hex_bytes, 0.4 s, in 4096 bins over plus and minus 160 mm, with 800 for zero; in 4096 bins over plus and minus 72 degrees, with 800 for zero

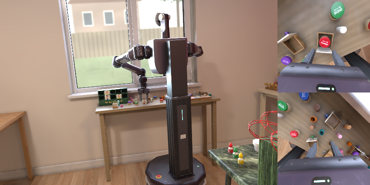R 317 360 2117, 0 100 0, 67 0 74, 46. L 22 437 2004, 0 100 0, 89 0 -46, 59. Base. Camera 481, -1 17 98, 100 7 0

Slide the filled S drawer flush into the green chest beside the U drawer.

80080080080080080095080680A8777FE7FD801971800800800
